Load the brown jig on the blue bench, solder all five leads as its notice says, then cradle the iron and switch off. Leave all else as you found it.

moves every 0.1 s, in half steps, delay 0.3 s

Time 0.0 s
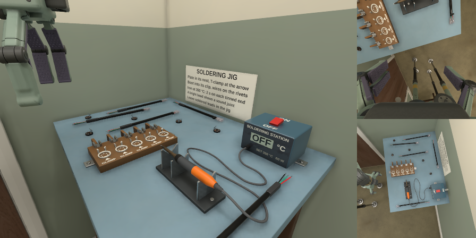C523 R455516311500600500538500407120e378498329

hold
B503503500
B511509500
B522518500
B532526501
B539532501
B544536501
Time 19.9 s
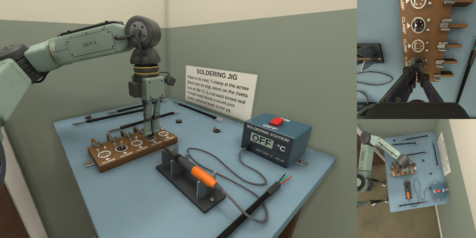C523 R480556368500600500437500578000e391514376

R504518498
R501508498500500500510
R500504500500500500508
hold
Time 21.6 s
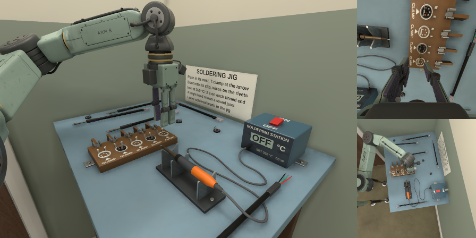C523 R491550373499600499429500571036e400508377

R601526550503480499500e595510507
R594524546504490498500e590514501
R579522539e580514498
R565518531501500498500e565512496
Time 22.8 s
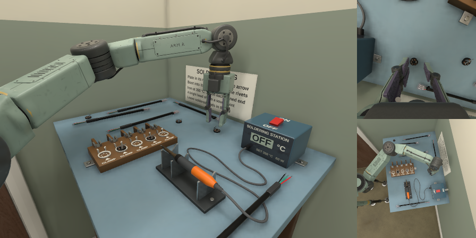C523 R530559392500600500415500552036e442511380

R501526503
R501528503
R500520500500500500464
R500512500
R500506500
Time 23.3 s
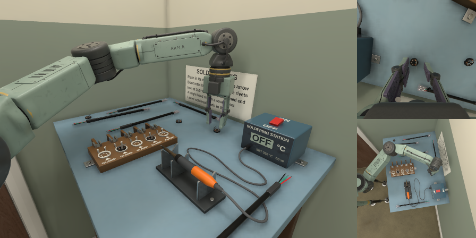C523 R531562393500600500415500552036e442513380

hold
hold
hold
hold
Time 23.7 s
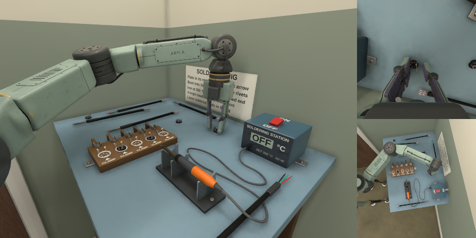C523 R531565393500600500415500552026e442515381

hold
hold
R498494499500496500500
R498488499500492500500
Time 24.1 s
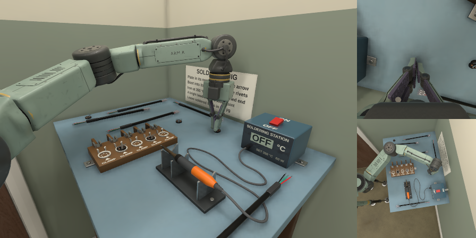C523 R531565393500600500415500552001e442515381

R492486498500484500500e495484497
R487486495500474500500e488482497
R483486493500466500500e482484499
R482486492500462500500e479486500
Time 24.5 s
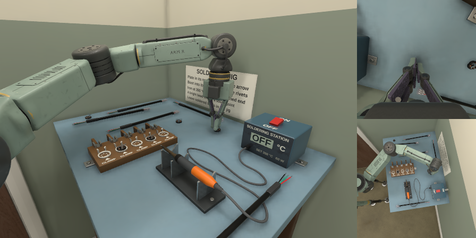C523 R531564393500600500413500550000e442514381

R482488492500462500500e479486500
R480490491500462500500e479488500
R480490491499462502500e480488498
R479492492499462502500e480486498
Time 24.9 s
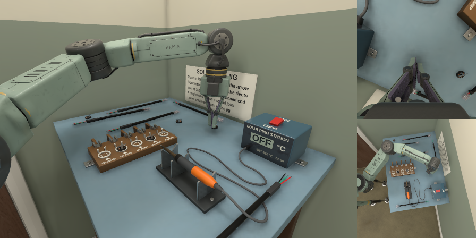C523 R527561391500600500404500528000e438510380

R482492492500462500500e480486498
R482492492500462500500e479486497
R479492492498462499500e479486497
R479492492498462499500
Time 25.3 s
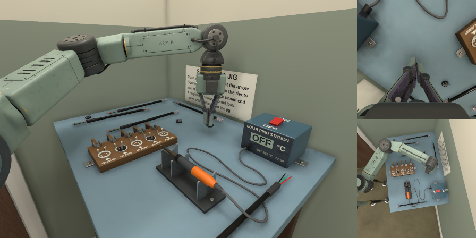C523 R523559389500600500400500500000e434507380

R480492491500462500500
R480492491499462502500
R480492491499462502500
R480492491500462500500e482508503
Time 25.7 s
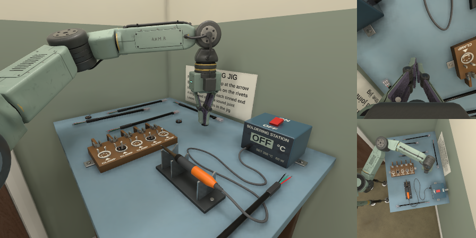C523 R519557388500600500403500474000e429505379

R480494491500462500500
R479494492500462500500
R480492491499462502500
R480492491499460502500
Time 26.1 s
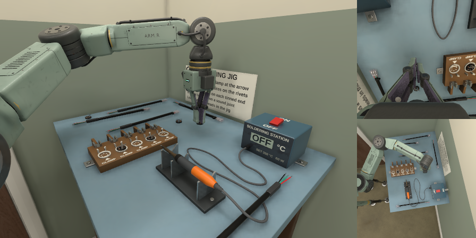C523 R515555386500600500414500448000e425503379

R480494491500462500500
R479494492500462500500e478508501
R479494492500462500500e482512503
R481494493499462502500e480498498
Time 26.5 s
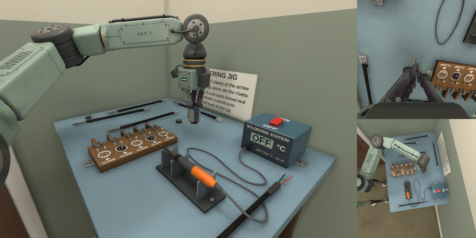C523 R511554384500600500433500426000e420502378

R480492491500462500500e481486493
R480494491500462500500e477484491
R480496491500462500500e480494495
R480494491499462502500e485512503
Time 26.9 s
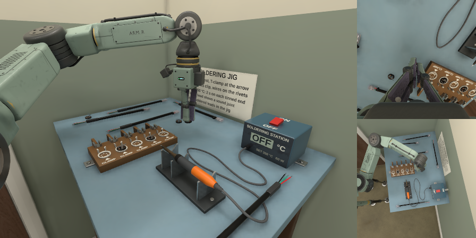C523 R506552382500600500460500408000e416503378

R479494492499462502500e483512502
R479496492500462500500e480498495
R480494491500462500500e478486490
R480494491500460500500e478486490
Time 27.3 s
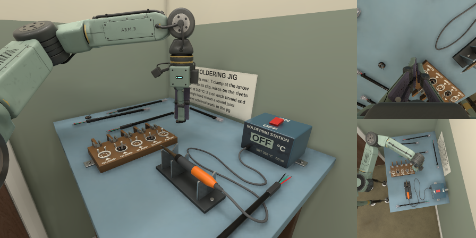C523 R502551380500600500484500401000e412502377

R480496491500462500500e481508501
R480496491500462500500e482516503
R480498491500462500500e481502496
R480498491499462502500e478488490
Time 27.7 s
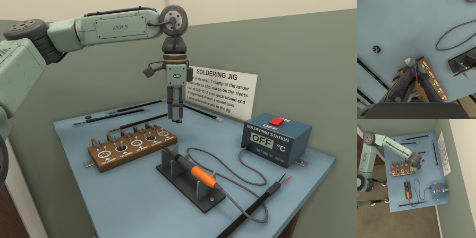C523 R497550378500600500517500402000e407500376

R479500492499462502500e478484487
R481506493500464500500e477494491
R487528495500472500500e482528508
R493548496500484500500e493544517
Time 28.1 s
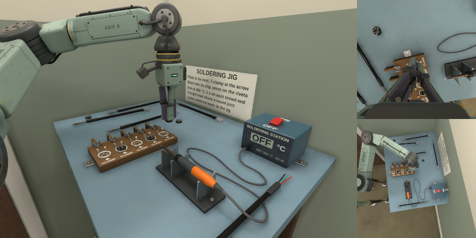C523 R492549376500600500545500410000e403501375

R498548499e495536513
R500534500500498500500
R500518500
R500510500500500500510
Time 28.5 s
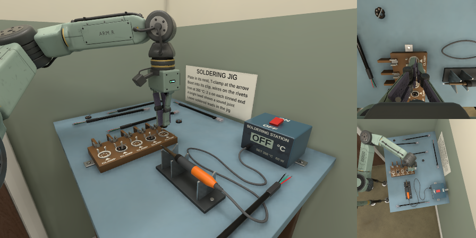C523 R489555375500600500562500421000e400505376

R500504500500500500508
hold
hold
hold
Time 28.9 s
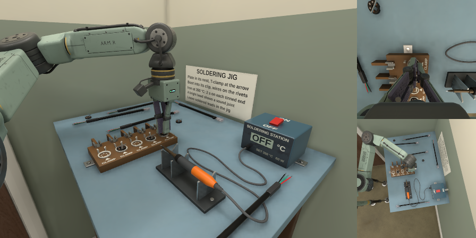C523 R489559374500600500563500422001e399507377

hold
hold
hold
hold
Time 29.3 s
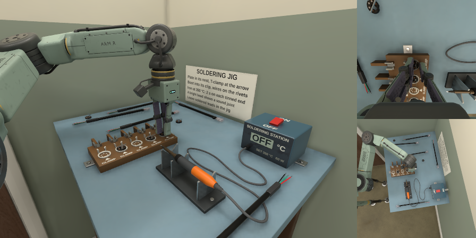C523 R489560374500600500563500422014e399508377

hold
hold
R500492500
R502478501500502500522
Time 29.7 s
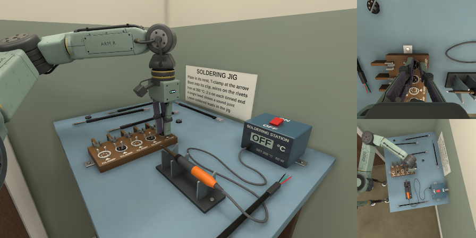C523 R489560375500600500563500422014e399508377

R501458505500508500500
R504444514500516500500
R511452537500526500500e518490501
R519474562500534500500e525502508
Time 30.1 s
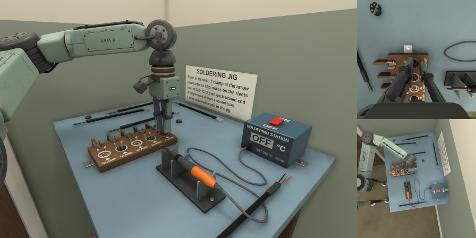C523 R489558375500600500562500422015e400507376

R523504580500536500500e530520515
R526526587500538500500e531532518
R526538587500538500500e536536518
R526538582503538499500e535534516
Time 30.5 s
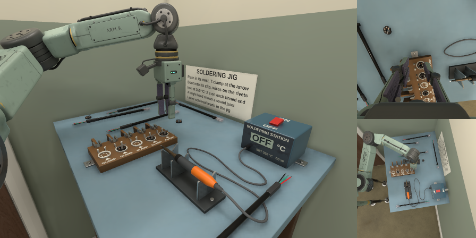C523 R491548382500600500548500412036e403505377

R521532570503532499500e532526512
R516526556503526499500e525518508
R511518541503518499500
R506512525501510498500
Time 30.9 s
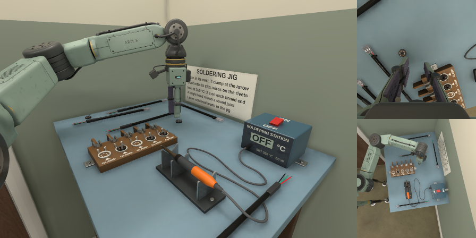C523 R497555402500600499518499402036e411512381

R503506511
R501502503502502501500
hold
hold
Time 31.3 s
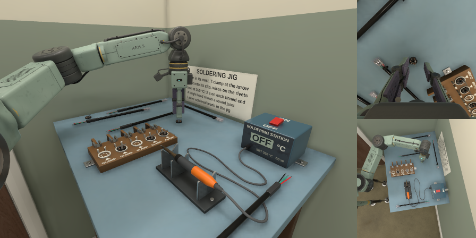C523 R499559410500600499507499400036e415515382

R500514500
R500526500
R500528500
R502522501500498500464
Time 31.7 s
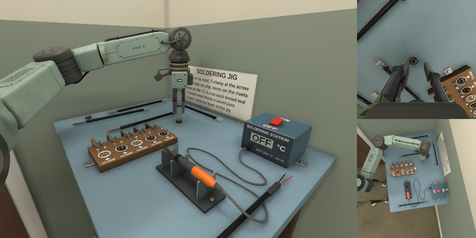C523 R499559410500600500506500400036e415515382

R500514500
R500506500
hold
hold
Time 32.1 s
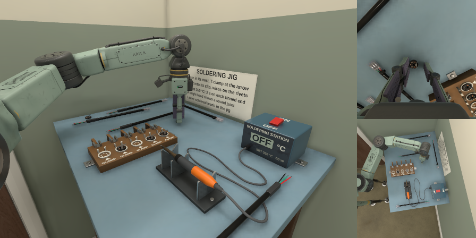C523 R500564410500600500507500400033e415518383

hold
hold
R498492496
R494482487500496500500
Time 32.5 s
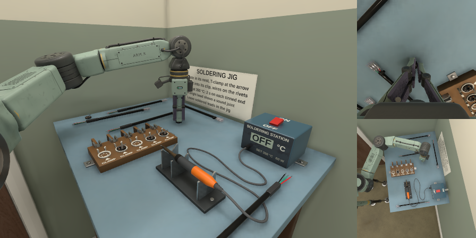C523 R500565410500600500507500400001e415519383

R483474469500488500500e475480492
R470470448500480500500e456476488
R459468427500474500500e446474485
R451468413498470499500e439476481
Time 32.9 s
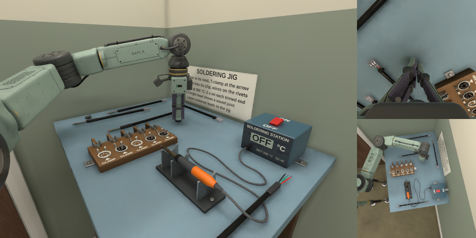C523 R499562408500600500509500400001e414518383

R446470406497468501500e437476477
R445470403497466501500e441474475
R447474404497466501500e444472472
R445476403497466501500e444474469
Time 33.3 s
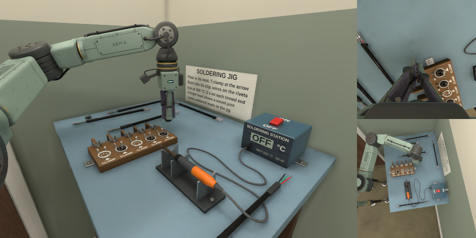C523 R491557395501600501526501403000e403513379

R445482403497466501500e446474466
R448492410497468501500e450478466
R466522439497478501500e467496481
R483548469497490501500e481514496
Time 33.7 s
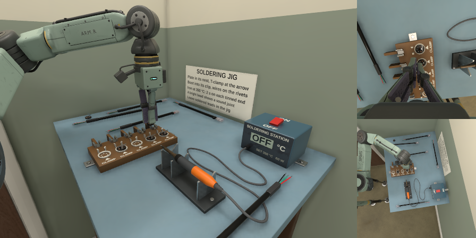C523 R478550371501600501552501414000e390507373

R495550493
R498534499
R500518500
R500508500500500500510
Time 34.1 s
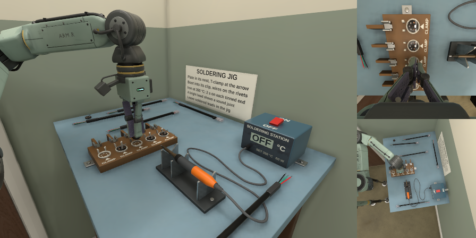C523 R472556360500600500563500422000e382505368

R500502500500500500508
hold
hold
hold
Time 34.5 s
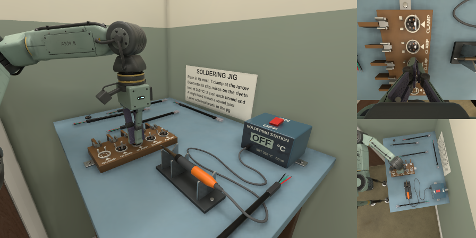C523 R472560360500600500563500422005e382508369

hold
R500490500500498500500
R499476502500496500510
R493456508500488500500
R484444516501478498500
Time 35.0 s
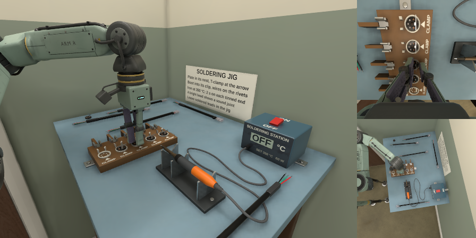C523 R472560360500600500563500422014e382508369

R471450530501468498500e467474469
R461468540499464497500e458484464
R455482545501462498500
R451494548501460498500
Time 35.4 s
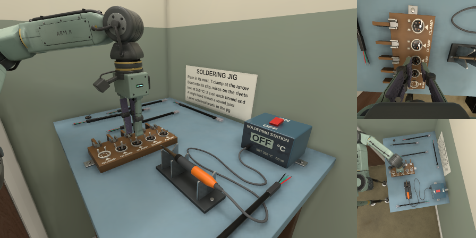C523 R470551362501600500569500428024e380504367

R451502548502462497500
R451508548502462497500
R453510549503460499500e465500468
R454512547503462499500e471496469
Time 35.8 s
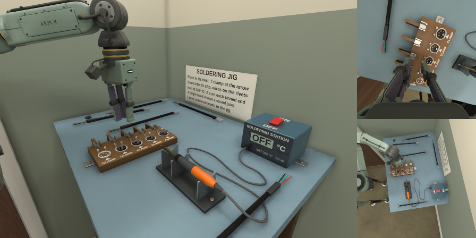C523 R461547371503600501587498450024e371503360

R452512546503462499500e471498469
R453510549503462499500e474500473
R454512547503462499500
R453512549503462499500
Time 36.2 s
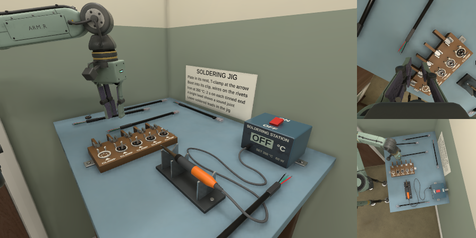C523 R450549381504600503597497477024e363504353

R452512546503462499500
R451510548505462499500e484500479
R451510548505460499500e487494479
R454510547504462500500e492494486
